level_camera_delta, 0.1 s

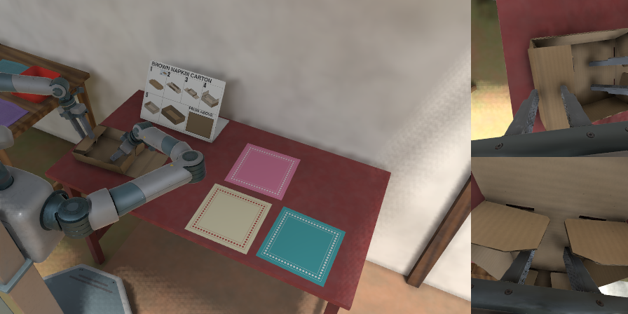R -522 1339 1363, -61 76 23, -35 0 -94, 56. L -661 1278 1417, 25 96 -9, 90 -27 -34, 44. Base. Camera 2158, 1 70 71, 100 -2 0

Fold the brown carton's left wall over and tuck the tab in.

R500511500499500498501 L500508501500500501499 B500500500
